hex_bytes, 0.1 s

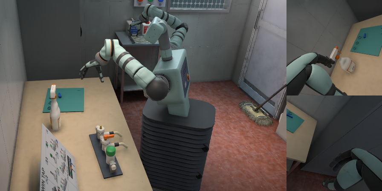R -12 641 1928, 1 100 0, -97 1 26, 29, tips 13 18 105, 20 60 105, 5 60 105. L -192 641 1229, 0 100 0, 97 0 -25, 81, tips 12 11 103, 20 -89 104, 5 -89 105. Base. Camera 973, 4 50 86, 100 -8 0

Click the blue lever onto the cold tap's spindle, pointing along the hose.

800800800800800800A298008008008008008008008008008017F18037FF80E7F2000800800800800800800800800800800800800
